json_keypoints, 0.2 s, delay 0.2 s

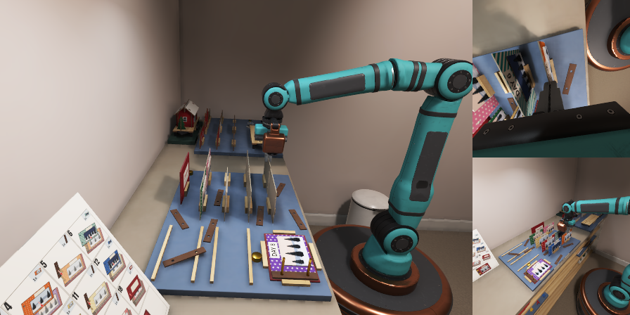R -6 -518 123, 0 0 -100, 9 100 0, 1. Base. Camera 969 -741 532, -92 10 -38, 9 99 5
{"arm": {"points": [-5.7, -518.0, 242.9, -7.0, -529.0, 123.0, -5.1, -507.9, 122.9]}, "base": [0.0, 0.0, 0.000]}

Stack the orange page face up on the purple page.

{"arm": {"points": [-6.0, -518.3, 312.4, -7.3, -528.7, 192.5, -5.4, -508.7, 192.4]}, "base": [-0.1, -0.1, 0.000]}
